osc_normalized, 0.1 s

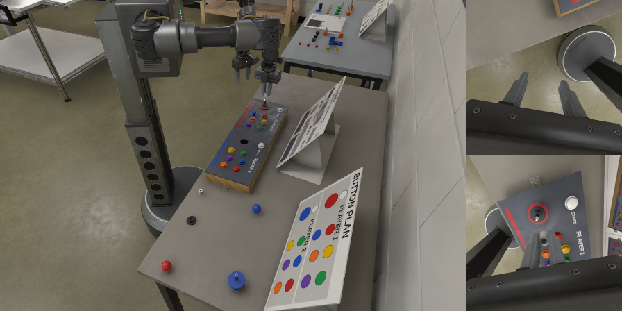R 503 -15 152, 0 0 -100, 87 -50 0, 14. L 402 181 116, 0 0 -100, -84 -54 0, 52. Base. Camera 317 -1189 907, 1 71 -70, 100 -3 -1

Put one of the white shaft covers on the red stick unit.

[0.000, 0.027, -0.034, -0.004, 0.003, 0.042, 1.00, 0.000, 0.000, 0.000, 0.000, 0.000, 0.000, 0.06, 0.000, 0.000, 0.000]
